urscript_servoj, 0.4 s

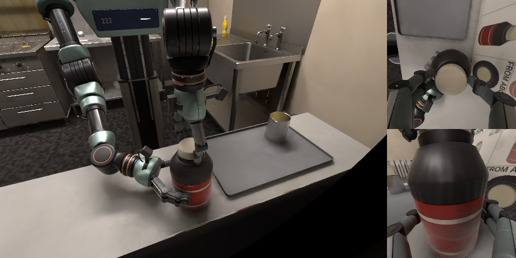R joints 31 -10 35 90 -51 -24, 651 70 61, 50 86 -13, 87 -50 0, 96, tips 0 -59 145, 12 55 147, -12 55 147. L joints 57 -17 47 -10 -105 -164, 653 77 178, 0 0 -100, 100 7 0, 59, tips 0 39 145, 12 -37 146, -12 -38 146. Torso joints 820. Base. Camera 975 -17 462, -78 24 -58, 31 95 -1
servoj([0.5395, -0.1809, 0.6171, 1.5631, -0.8916, -0.4127]) # right
rq_move(60) # right
set_thumb([0.000, -0.059, 0.145]) # right
set_index([0.012, 0.055, 0.147]) # right
set_middle([-0.012, 0.055, 0.147]) # right
servoj([1.0009, -0.2950, 0.8215, -0.1690, -1.8348, -2.8652]) # left
rq_move(136) # left
set_thumb([0.000, 0.039, 0.145]) # left
set_index([0.012, -0.037, 0.146]) # left
set_middle([-0.012, -0.038, 0.146]) # left
set_torso([0.820])
set_base([0.000, 0.000, 0.0000])

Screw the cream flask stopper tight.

servoj([0.5409, -0.1807, 0.6132, 1.5645, -0.8917, -0.4151]) # right
rq_move(90) # right
set_thumb([0.000, -0.023, 0.143]) # right
set_index([0.012, 0.027, 0.146]) # right
set_middle([-0.012, 0.025, 0.146]) # right
servoj([1.0066, -0.2956, 0.8125, -0.1679, -1.8348, -2.2871]) # left
rq_move(123) # left
set_thumb([0.000, 0.041, 0.146]) # left
set_index([0.012, -0.041, 0.146]) # left
set_middle([-0.012, -0.041, 0.146]) # left
set_base([0.000, 0.000, 0.0004])
